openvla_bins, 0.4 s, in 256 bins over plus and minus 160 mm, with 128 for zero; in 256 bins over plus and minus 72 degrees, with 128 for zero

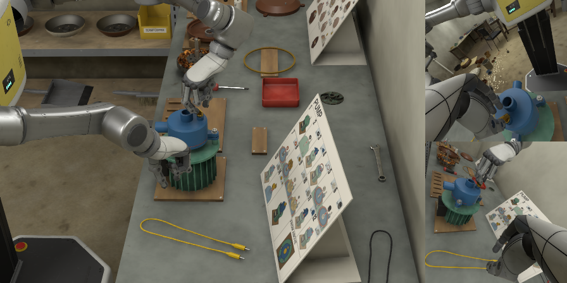R -97 86 1616, 4 80 60, 75 -42 51, 9, tips 16 32 134, 17 69 136, 7 47 81, -11 44 71. L -33 -96 1821, 5 80 59, 84 -36 41, 17, tips 16 -34 134, 25 -68 135, 7 -68 135, -11 -44 70. Base. Camera 1246, -4 -81 -59

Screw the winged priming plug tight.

128 128 128 128 128 128 23 128 128 128 128 128 128 128 128 128 128 128 128 129 127 129 125 73 88 52 128 128 128 128 128 128 128 127 128 128 128 128 128 128 128
